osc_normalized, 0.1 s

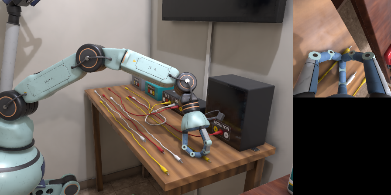R 519 -511 5, -5 -55 -84, -90 -35 28, 1, tips 0 -10 132, 6 3 130, -7 6 133. Base. Camera 45 -1046 436, 42 85 -31, 90 -44 1

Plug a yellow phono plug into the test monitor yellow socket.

[0.003, 0.003, 0.057, -0.005, 0.003, 0.028, 1.00, 0.000, 0.006, -0.006, -0.007, -0.005, -0.006, 0.007, -0.007, -0.006, 0.000, 0.000, 0.000]
